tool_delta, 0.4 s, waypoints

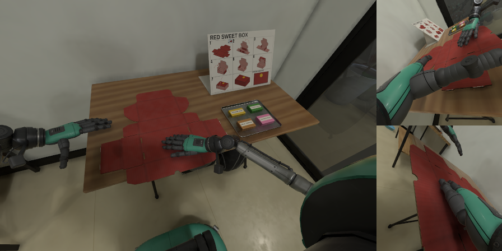R 20 587 308, -26 96 8, -93 -27 23, 32, tips 56 104 74, 26 146 94, 3 157 98, -18 146 96, -39 121 87. L -338 508 301, 36 93 11, -69 34 -63, 96, tips 122 -1 31, 27 -144 97, 4 -153 102, -18 -145 98, -38 -123 85. Base. Head -20 41. Camera 1245, 5 77 63, 100 -6 0

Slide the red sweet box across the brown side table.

R550464495503501499484t500500500i501495505m504493507r502496505l500503497 L500500500t500500500i500499499m500500500r500500501l500500500 B500500500
